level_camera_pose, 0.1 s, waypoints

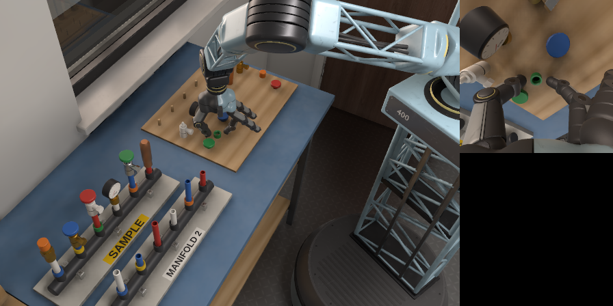R -13 1118 1070, 2 100 0, 98 -2 19, 39, tips 0 -32 176, 30 125 157, 0 30 178, -30 124 157. Base. Camera 1154, 2 75 66, 100 -2 0
R497779517502600500598498519039t500500500i500500500m500500500r500500500 B500500500

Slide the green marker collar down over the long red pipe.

R497780517501600500598499519030t500505500m500494500r500501499 B500500499
